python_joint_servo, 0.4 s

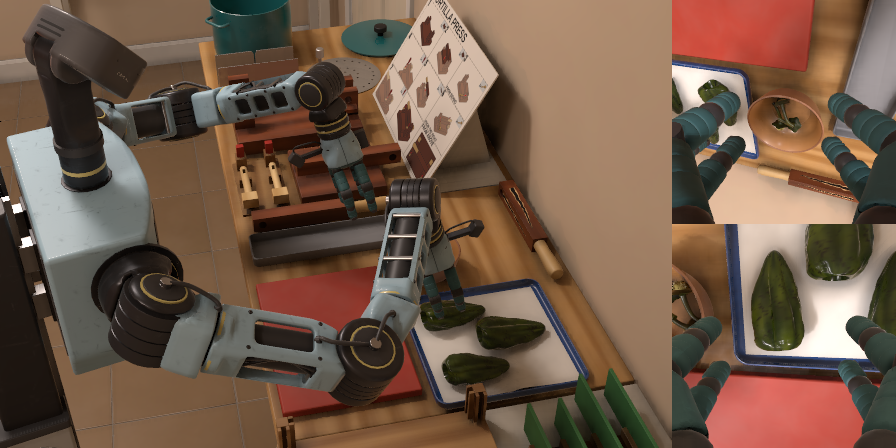R joints 66 25 -66 86 -124 87 -23, 574 -78 111, 29 9 -95, -20 -97 -15, 85, tips 19 -50 131, 19 50 131, -19 51 131, -19 -50 131. L joints 59 39 -49 102 72 -94 -49, 515 129 168, 17 -29 -94, 20 95 -25, 60, tips 19 38 131, 19 -38 131, -19 -38 131, -19 38 131. Torso joints 679. Base. Camera -51 -1146 1201, 30 73 -61, 92 -40 -3
right.servo_j([1.153, 0.433, -1.145, 1.509, -2.160, 1.524, -0.404])
right.gripper.move(0.085)
right.move_thumb(0.019, -0.050, 0.131)
right.move_index(0.019, 0.050, 0.131)
right.move_middle(-0.019, 0.051, 0.131)
right.move_ring(-0.019, -0.050, 0.131)
left.servo_j([1.022, 0.681, -0.849, 1.787, 1.258, -1.642, -0.860])
left.gripper.move(0.060)
left.move_thumb(0.019, 0.038, 0.131)
left.move_index(0.019, -0.038, 0.131)
left.move_middle(-0.019, -0.038, 0.131)
left.move_ring(-0.019, 0.038, 0.131)
torso.move(0.679)
base.move(0.000, 0.000, 0.000)

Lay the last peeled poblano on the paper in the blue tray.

right.servo_j([1.196, 0.615, -1.050, 1.767, -2.063, 1.643, -0.359])
right.move_index(0.019, 0.051, 0.131)
right.move_middle(-0.019, 0.052, 0.131)
right.move_ring(-0.019, -0.051, 0.131)
left.servo_j([1.021, 0.686, -0.844, 1.788, 1.272, -1.649, -0.867])
left.move_thumb(0.019, 0.037, 0.131)
left.move_ring(-0.019, 0.037, 0.131)
base.move(0.000, 0.000, 0.001)
